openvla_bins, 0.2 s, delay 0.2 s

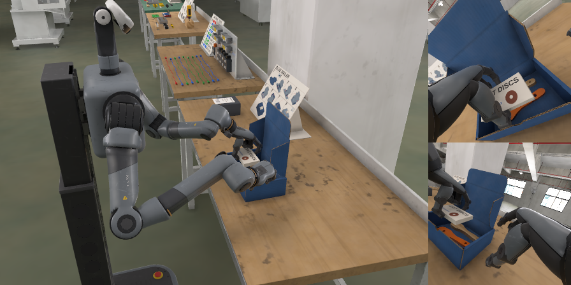R 167 129 1387, 12 48 87, 77 -60 22, 52, tips 17 -1 124, 28 93 125, 6 44 75, -13 40 67. L 130 50 1573, 9 87 48, -92 25 -29, 40, tips 17 -7 119, 27 -82 115, 6 -45 64, -14 -43 56. Base. Camera 907, -1 -89 -46

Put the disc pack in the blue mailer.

128 128 128 128 128 128 140 128 128 128 128 128 128 128 128 128 128 128 128 135 138 137 130 130 125 66 128 128 128 128 128 128 128 128 128 128 128 128 128 128 128
